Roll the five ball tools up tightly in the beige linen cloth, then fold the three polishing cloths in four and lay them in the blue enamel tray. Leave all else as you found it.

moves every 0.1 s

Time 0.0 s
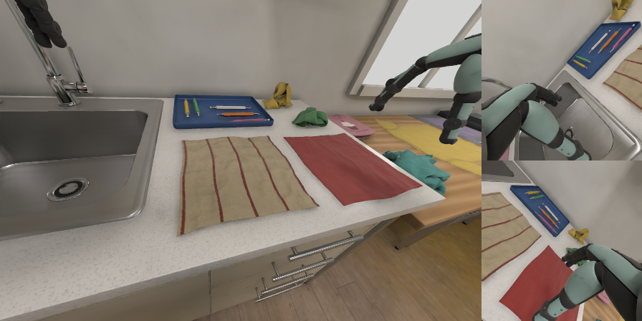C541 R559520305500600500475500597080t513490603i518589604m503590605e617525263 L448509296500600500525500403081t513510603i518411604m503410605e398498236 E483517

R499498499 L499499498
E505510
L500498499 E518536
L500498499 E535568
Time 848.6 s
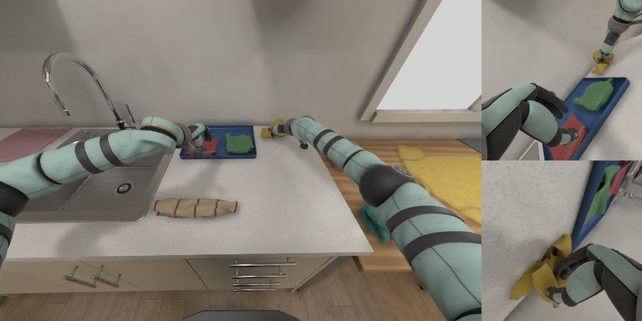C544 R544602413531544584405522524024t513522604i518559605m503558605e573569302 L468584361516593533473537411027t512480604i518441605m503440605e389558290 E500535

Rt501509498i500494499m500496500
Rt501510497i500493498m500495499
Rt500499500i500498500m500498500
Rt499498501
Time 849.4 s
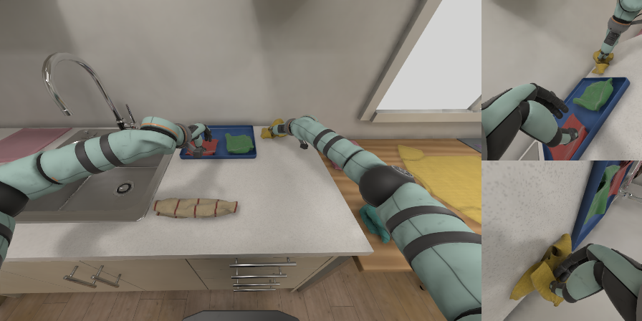C544 R544602413531544584405522524008t513532603i518551604m503553604e573569302 L468584361516593533473537411027t512480604i518441605m503440605e389558290 E500535

Rt500501500i500499500m500499500
Rt500498501i500499500m500499500
Rt500500501i500498500m500497500
Rm500499500
Rt500506498i500496499m500497499
Rt501510496i500493498m500496498
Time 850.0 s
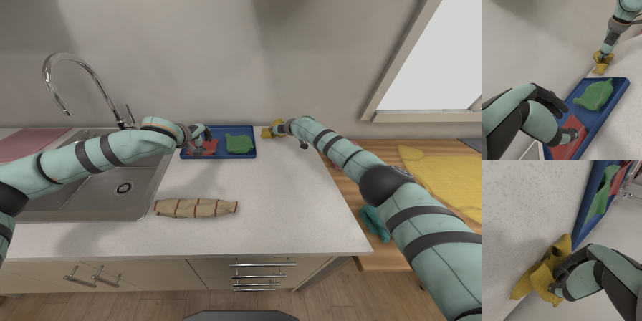C544 R544602413531544584405522524008t513530604i518550605m503550605e573569302 L468584361516593533473537411027t512480604i518441605m503440605e389558290 E500535

Rt501509497
hold
Rm500499500
hold
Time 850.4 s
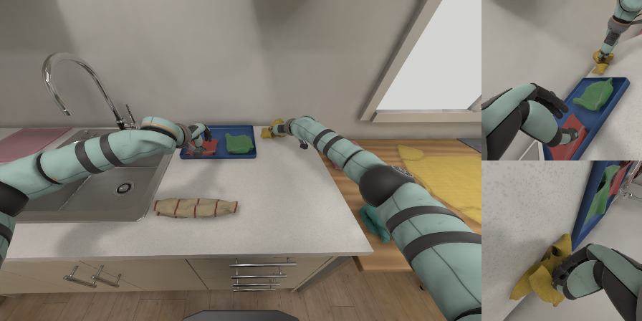C544 R544602413531544584405522524000t514537602i518546604m503547604e573569302 L468584361516593533473537411027t512480604i518441605m503440605e389558290 E500535

Rt500503499m500499500
Ri499498499
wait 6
R500498496
hold
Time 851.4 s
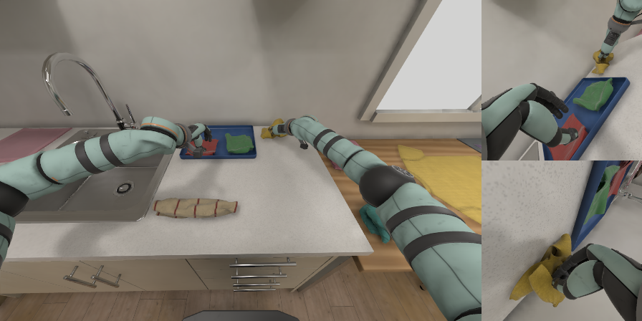C544 R544602413531544584405522524000t513538602i517546604m503546604e573569301 L468584361516593533473537411027t512480604i518441605m503440605e389558290 E500535

R501498497
Rt500494503i501503502m500501502
Rt500497503i501500502m500498502
Ri501499501m500497501
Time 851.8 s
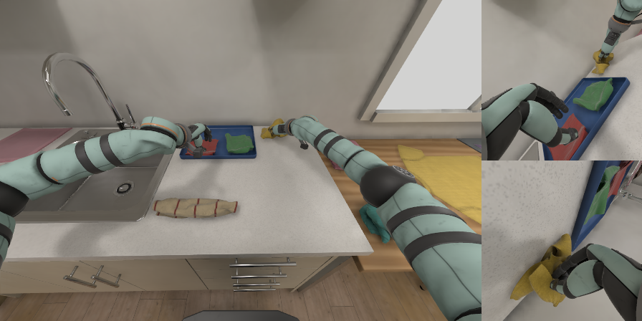C544 R544602413531544584405522524000t513534604i518548606m503546606e573569301 L468584361516593533473537411027t512480604i518441605m503440605e389558290 E500535

Rt500503501i500495500m500495500
Rt500505500i500494500m500494500
Rt500506500m500495500
Ri500494498m500496499
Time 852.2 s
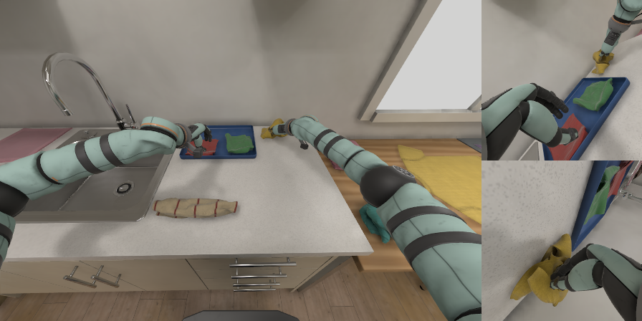C544 R544602413531544584405522524000t513536606i518544606m503541606e573569301 L468584361516593533473537411027t512480604i518441605m503440605e389558290 E500535

Ri499496499m500498499
Rt501511497i499493498m501495498
Rt501513496i499492497
R499496495t501508497i499495498m500498498
R498495492t500504499i499497499m500500499
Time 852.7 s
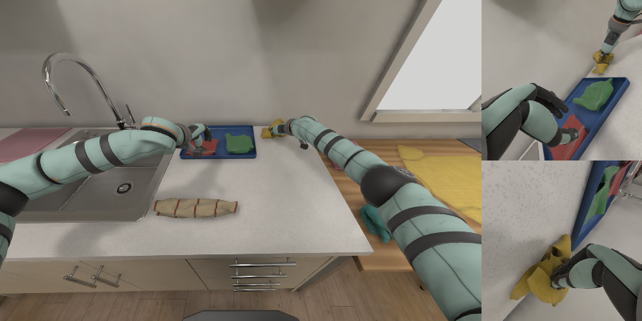C544 R544602412532544584405522524000t513537605i519543606m504540606e574569301 L468584361516593533473537411027t512480604i518441605m503440605e389558290 E500535

R498495491t500493500i500505501m500507500
R498496491t500500499i499500500m500502500
R498497491t500495499i500504500m500506500e506497499
R497497491t500499499i500500499m500501500
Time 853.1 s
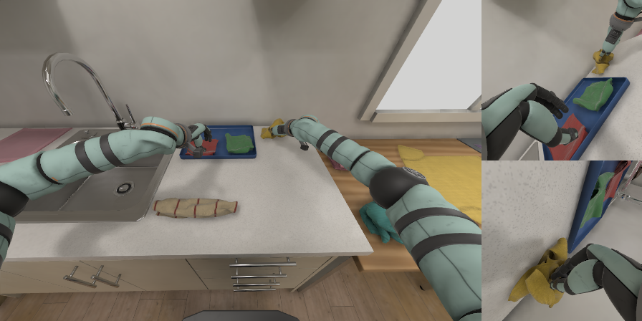C544 R543601409532544584405522524000t512534605i518545606m504544606e578568300 L468584361516593533473537411027t512480604i518441605m503440605e389558290 E500535

R498497490t500494500i500507500m500506500
R498498490t500498500i500502500m500502500
R498498491t500493500i500506500m500507500
R498498491t500498500i500501500m500502500
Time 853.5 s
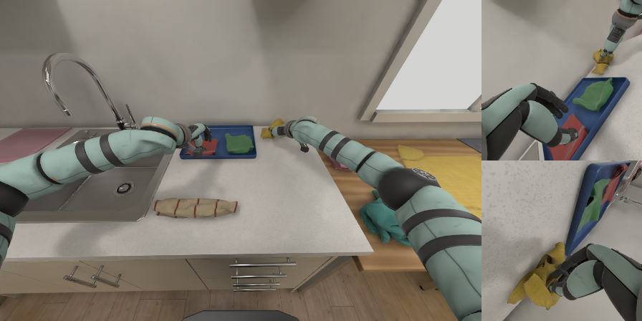C544 R542601406532543584405522524005t512530605i518549606m504548606e582568299 L468584361516593533473537411027t512480604i518441605m503440605e389558290 E500535

R498498490t500493500i500506500m500506500
R498498490t500498500i500502500m500501500
R498498491t500494500i500506500m500506500
R498498492t500493500i500507500m500508500
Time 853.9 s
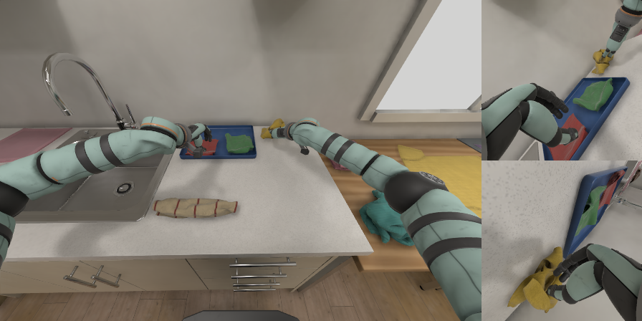C544 R541601402531543584405522524016t512525605i518554606m503554606e585569297 L468584362516593533473537411027t512480604i518441605m503440605e389558290 E500535

R499498494
hold
hold
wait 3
R500499499
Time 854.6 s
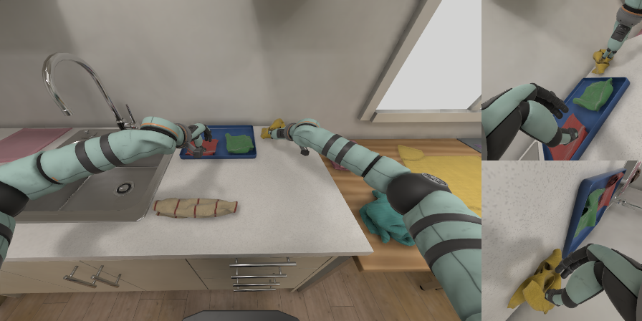C544 R541600401531544584405522524029t512519605i518560606m503561606e586570297 L468584362516593533473537411027t512480604i518441605m503440605e389558290 E500535

hold
R500499499
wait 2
R500497498
L500497499
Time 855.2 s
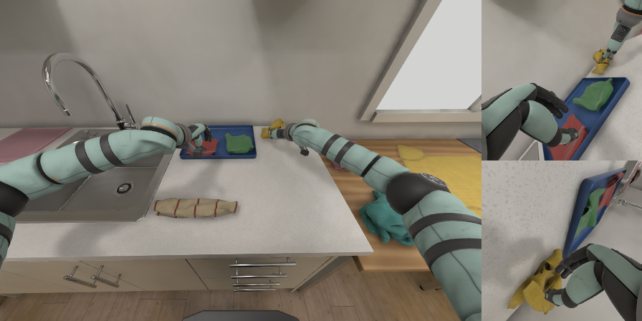C544 R541601402531544584405522524029t512519605i518560606m503561606e585570297 L468584362516593533473537411027t512480604i518441605m503440605e389558290 E500535

R500497499e500503503 Le500499503
Re503507504 L500497498e500502505
R500498499e505509505 Le500506506
Re505509505 Le500507506
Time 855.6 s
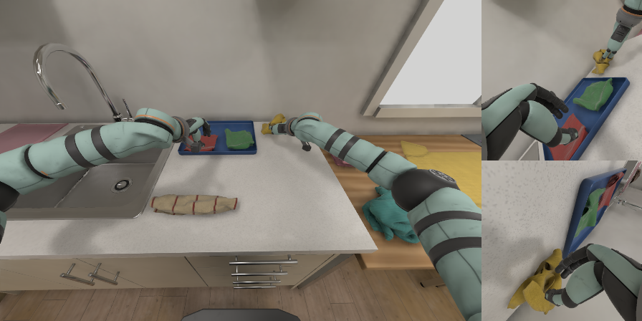C545 R541596399532544584405522524029t512519605i518560606m503561606e587567296 L468579359516593533473537411027t512480604i518441605m503440605e388554289 E500535

R500496498e506512506 Le500509507
Re506513507 Le500510508
Re505513507 Le500511508
R500497499e505512507 L500497499e500511508
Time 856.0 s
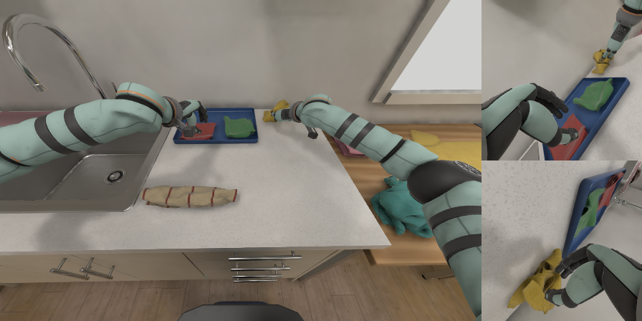C548 R541585393532544584405522524029t512519605i518560606m503561606e590562292 L467569353516593533473537411027t512480604i518441605m503440605e387548286 E500535

Re504511507 Le501510507
R500498499e503510506 L500499499e501509507
R500499498e501508505 Le501508505
Re500507504 L500499498
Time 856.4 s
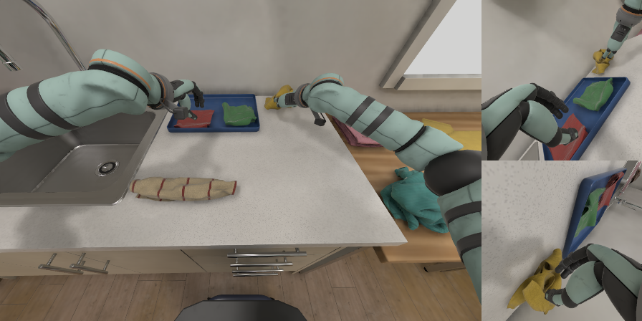C550 R541576388531544584405522524029t512519605i518560606m503561606e593557289 L467560348516593533473537411027t512480604i518441605m503440605e387543283 E500535

hold
hold
hold
R500500499
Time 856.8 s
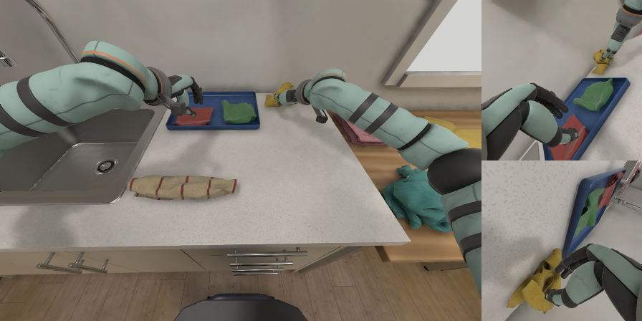C551 R541575387532543584405522524029t512519605i518560606m503561606e593557289 L467559347516593534473537411027t512480604i518441605m503440605e387542283 E500535

hold
Rt501501500i500499500m500499500
R502499500499498502500t501498500i500502500m500501500
R505499502498495504500t501500500i500499500m500499500
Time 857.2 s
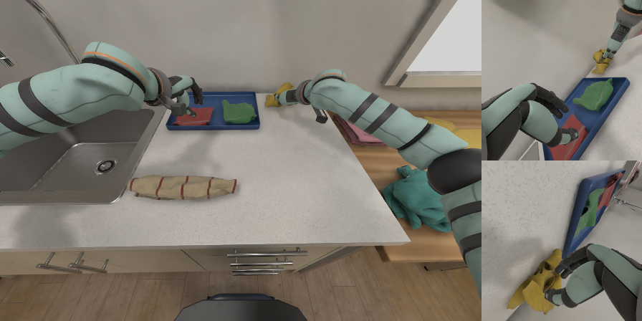C551 R541575388530544584405521522029t513519605i518560606m503561606e593557289 L467559347516593533473537411027t512480604i518441605m503440605e387542283 E500535

R507499504497494505500t500497500i500503500m500502500
R507498504497494506500t500501500i500500499m500499500
R507498504497493507500t500496500i500504500m500503500
R507498504497493507500t499500500i499500500m500500499
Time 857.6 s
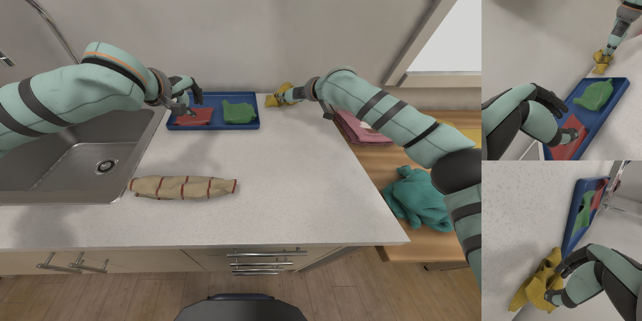C551 R543575390519550585402515514031t513518605i518561605m503561606e594557288 L467559347516593534473537411027t512480604i518441605m503440605e387542283 E500535

R507498505497494506500t500496500i500504500m500504500
R507499505497494505500t500500499i500499500m500501500
R507499504497493506500t500496500i500504500m500504500
R507498504497493506500i500503500
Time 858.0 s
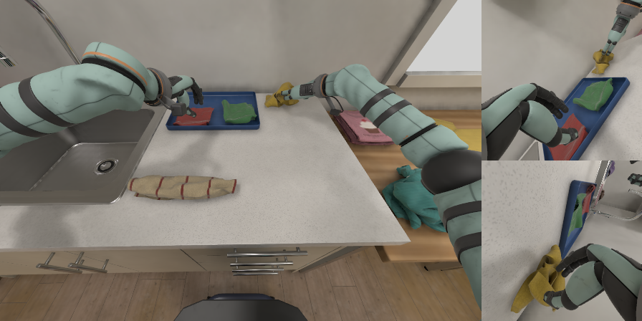C551 R547575393503556583400504501036t512515604i518564606m503564605e592559289 L467559347516593534473537411027t512480604i518441605m503440605e387542283 E500535

R505499505498496504500
R501502506
R499504506500500501500
R500504506
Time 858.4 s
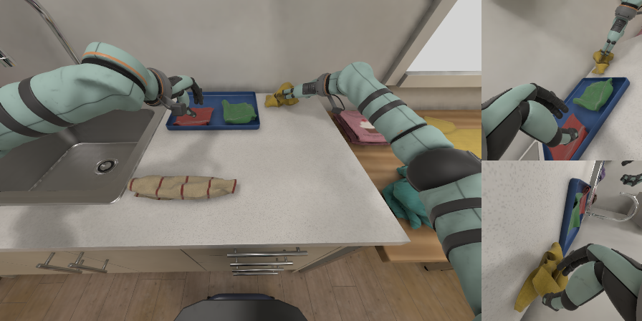C551 R548576396498557582400500497041t512512605i518567606m503566605e587560292 L467559347516593534473537411027t512480604i518441605m503440605e387542283 E500535

R500504506
R499504506
R499504506
R499504506
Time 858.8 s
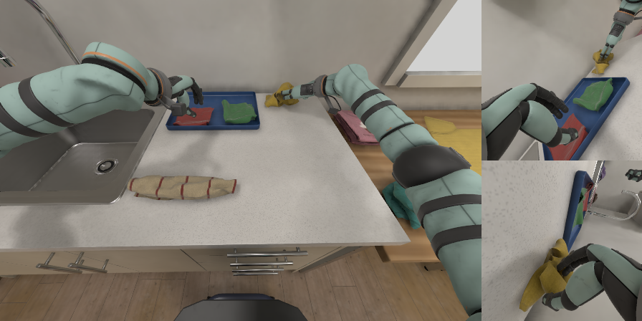C551 R548579400497557582400499497041t512512605i518567606m503566605e581560294 L467559347516593534473537411027t512480604i518441605m503440605e387542283 E500535

R500503504
hold
hold
hold
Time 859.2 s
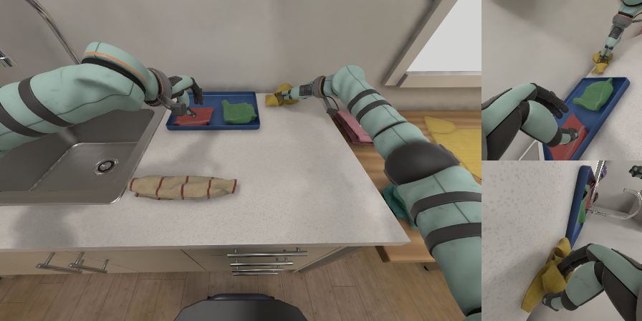C551 R548581401498557582400500498041t512512605i518567606m503566605e578559295 L467559347516593533473537411027t512480604i518441605m503440605e387542283 E500535

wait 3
R499498497
hold
R500498497
hold
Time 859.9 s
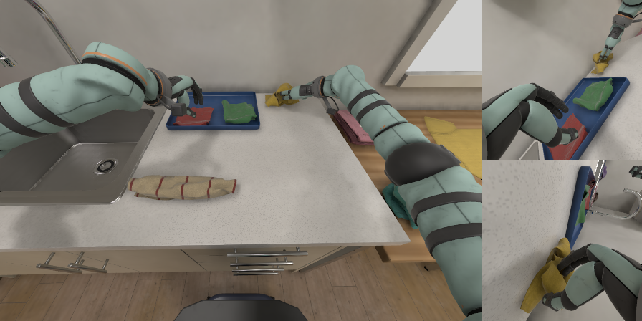C551 R548581401498557582400500498041t512512605i518567606m503566605e579559295 L467559347516593533473537411027t512480604i518441605m503440605e387542283 E500535

hold
Rt500501500
Rt501506500i500497500m500499500
Rt500504500m500497500
R500498498t500503500m500499500
Rt500508498i500494499m500496499
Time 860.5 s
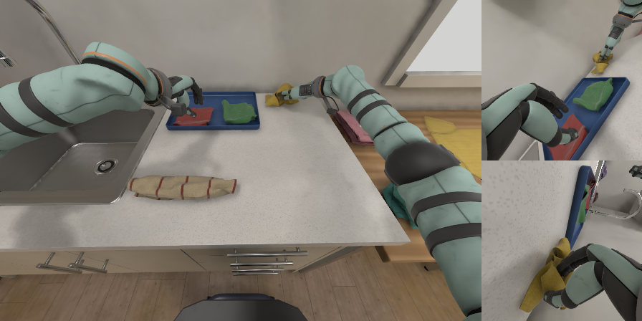C551 R548581401498557582400500498035t513517605i518564605m503565605e579559295 L467559347516593533473537411027t512480604i518441605m503440605e387542283 E500535

Rt500501500i500498500m500499500
Rt501506499i500496499m500498500
Rt500499500i500499500m500498500
Rt500501500i500498500m500499500
Rt500506499i500495500m500498500
Rt500499500i500501500m500500501
